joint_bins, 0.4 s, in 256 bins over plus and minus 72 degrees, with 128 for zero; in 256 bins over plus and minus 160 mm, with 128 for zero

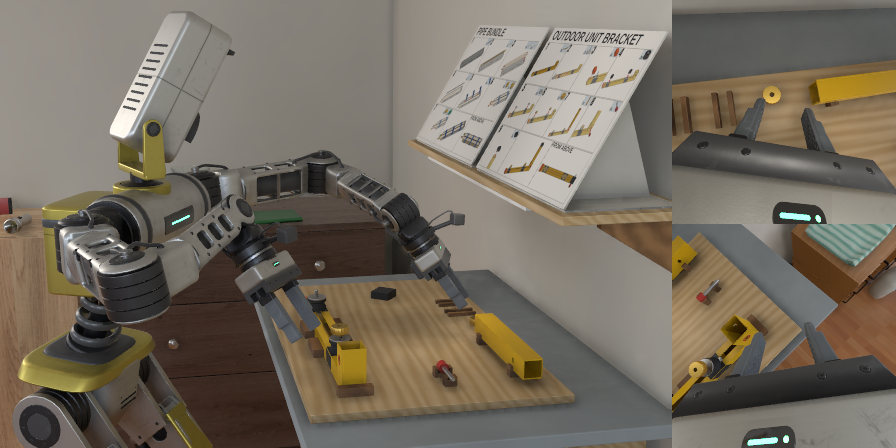R joints 91 51 -80 140 -119 100 92, 398 -174 946, 60 -8 -80, -14 -99 0, 56. L joints 96 54 -103 99 -118 61 60, 579 281 878, 58 6 -81, 10 -100 0, 52. Torso joints 317. Base. Camera 861 -1573 1431, -27 94 -21, 96 28 -1

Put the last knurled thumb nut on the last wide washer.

128 128 128 128 128 128 128 130 127 127 129 120 130 127 126 127 128 128 128 128
